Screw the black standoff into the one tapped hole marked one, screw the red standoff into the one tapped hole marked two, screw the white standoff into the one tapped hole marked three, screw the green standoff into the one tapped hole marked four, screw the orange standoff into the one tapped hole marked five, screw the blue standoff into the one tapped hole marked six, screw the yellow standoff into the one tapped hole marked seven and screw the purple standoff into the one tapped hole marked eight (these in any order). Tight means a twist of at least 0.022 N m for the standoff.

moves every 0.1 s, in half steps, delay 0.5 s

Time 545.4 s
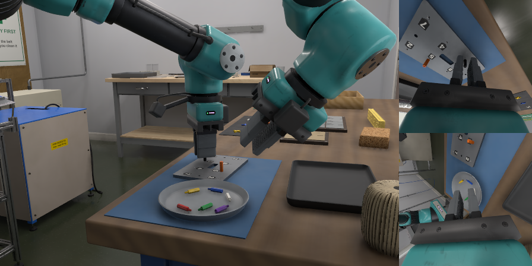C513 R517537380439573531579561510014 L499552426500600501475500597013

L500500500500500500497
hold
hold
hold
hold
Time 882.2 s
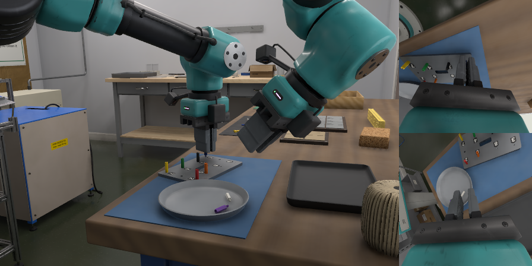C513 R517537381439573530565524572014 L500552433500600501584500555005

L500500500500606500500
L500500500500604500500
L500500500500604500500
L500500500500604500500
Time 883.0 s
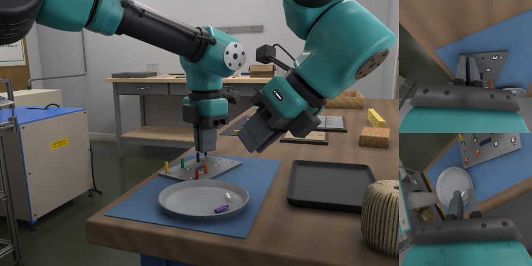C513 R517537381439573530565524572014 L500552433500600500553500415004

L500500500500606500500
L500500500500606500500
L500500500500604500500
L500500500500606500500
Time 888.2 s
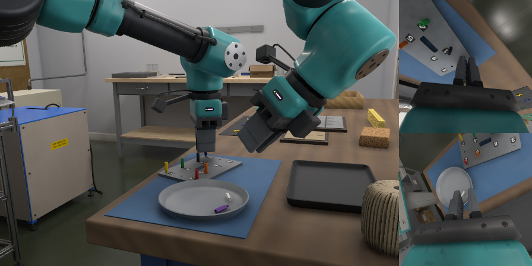C513 R517537381439573530565524572014 L500552433500600500489500599005

L500500500498604501500
L500500500498604501500
L500500500500604500500
L500500500500606500500
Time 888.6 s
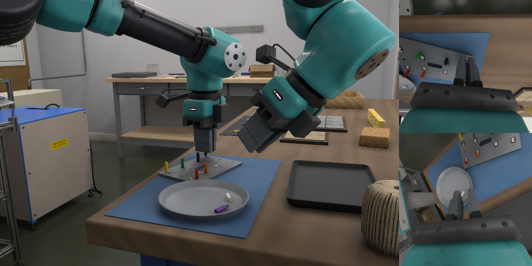C513 R517537381439573530565524572014 L500552433500600501561500580005

L500500500498606501500
L500500500498606501500
L500500500500604500500
L500500500500606500500
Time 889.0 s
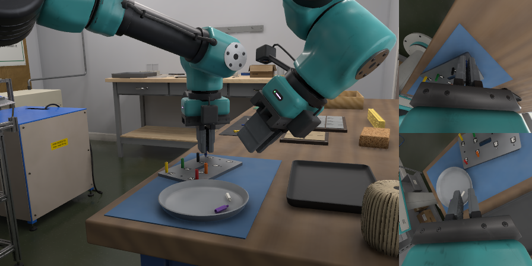C513 R517537381439573530565524572014 L500552433500600500599500513005

L500500500500606500500
L500500500500604500500
L500500500500604500500
L500500500500606500500
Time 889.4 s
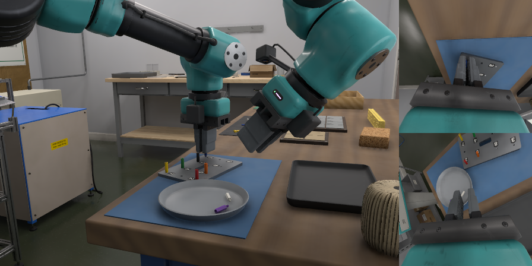C513 R517537381439573530565524572014 L500552433500600500578500438005

L500500500500604500500
L500500500500604500500
L500500500500602500500
L500500500500604500500
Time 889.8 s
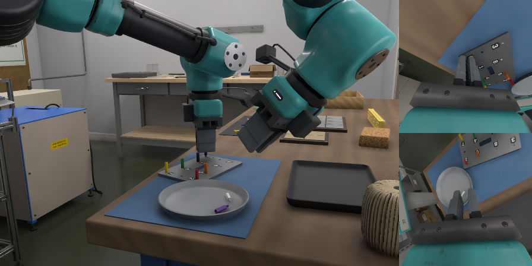C513 R517537381439573530565524572014 L500552433500600500510500400005

L500500500500606500500
L500500500500604500500
L500500500500604500500
L500500500500606500500
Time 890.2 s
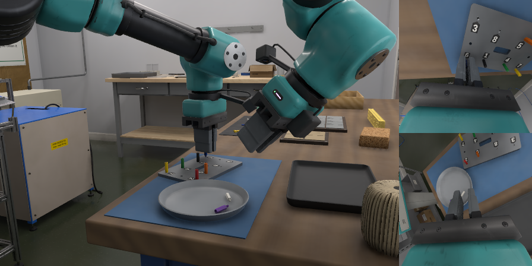C513 R517537381439573530565524572014 L500552433500600500436500423005

L500500500500604500500
L500500500500592500500
L501500502500572500500
L501500502500546500500
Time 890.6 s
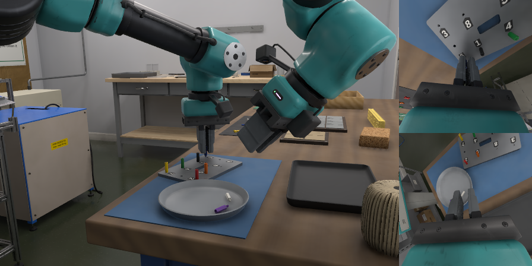C513 R517537381439573530565524572014 L500552433500600500400500493005

L500500500500520500500
hold
hold
L500500500500480500510
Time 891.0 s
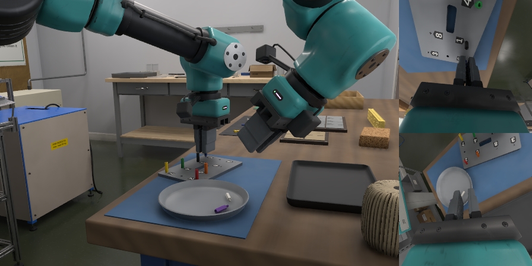C513 R517537381439573530565524572014 L500552433500600500420500561005

L500500500500456500507
L500500500500430500500
L500500500500408500500
L500500500500396500500
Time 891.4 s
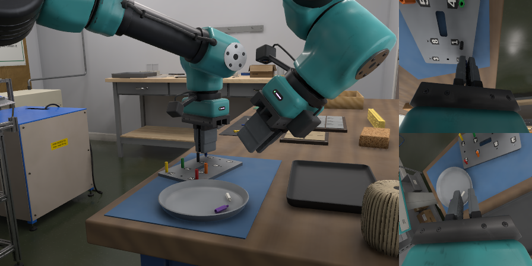C513 R517537381439573530565524572014 L500552433500600500430500571005

L500500500500394500500
L500500500500394500500
L500500500500396500500
L500500500501394502500
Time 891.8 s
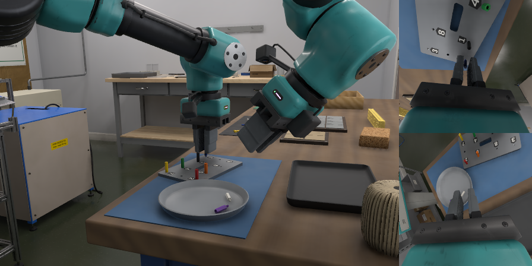C513 R517537381439573530565524572014 L500552433500600500411500546012

L500500500501394502500
L500500500500394500500
L500498500502396499500
L500500500502396499500
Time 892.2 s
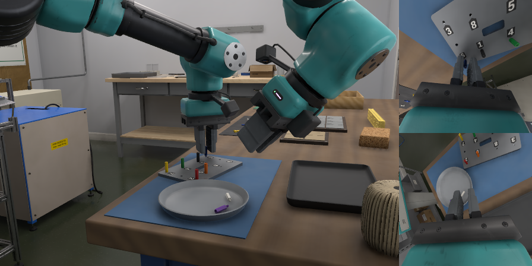C513 R517537381439573530565524572014 L500552433500600500408500460012

L500500500500396500500
L500500500500396500500
L500500500500396500500
L500500500500394500500
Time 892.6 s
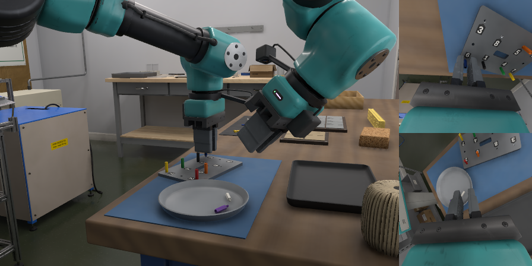C513 R517537381439573530565524572014 L500552433500600500465500406012

L500500500500394500500
L500500500500394500500
L500500500502396499500
L500500500502396499500
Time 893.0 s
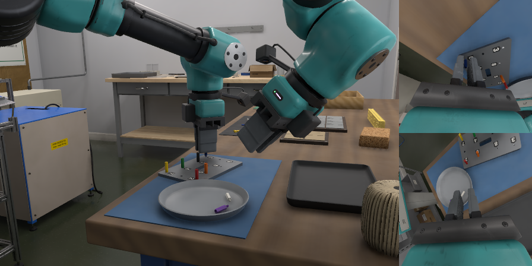C513 R517537381439573530565524572014 L500552433500600501533501405012

L500500500500396500500
L500500500500396500500
L500500500500394500500
L500500500502396499500
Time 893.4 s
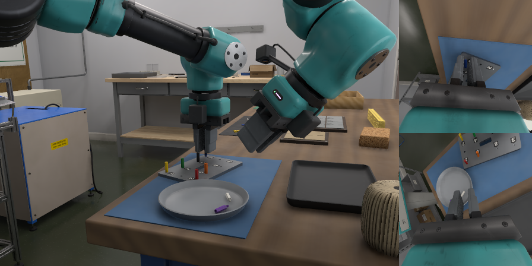C513 R517537381439573530565524572014 L500552433500600500594500467012

L500500500502394499500
L500498500500394500500
L500500500500394500500
L500502500500396500500
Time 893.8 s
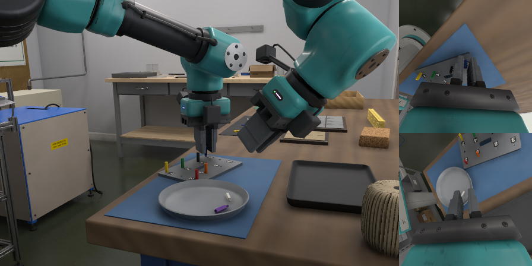C513 R517537381439573530565524572014 L500552433500600500594500535012

L500500500500412500500
L500500500500436500497
L500500500502480499497
L500500500502522499497
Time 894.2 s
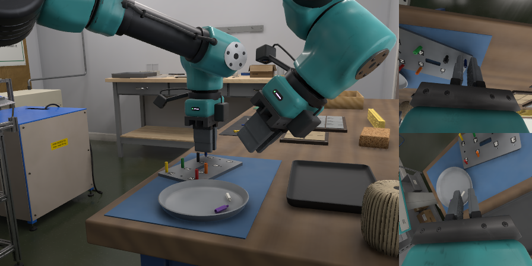C513 R517537381439573530565524572014 L500552433500600500531500595012

L500500500500558500497
L500500500498586501500
L500500500498602501500
L500500500500606500497
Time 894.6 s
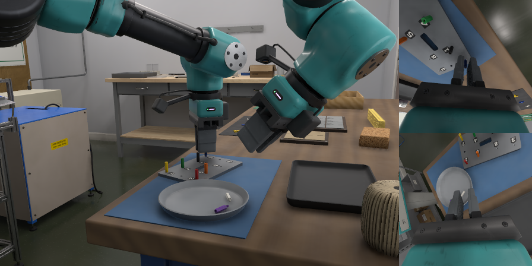C513 R517537381439573530565524572014 L500552433500600500475500597008

L500500500500606500500
L500500500500606500500
L500500500500606500504
L500500500498604501500
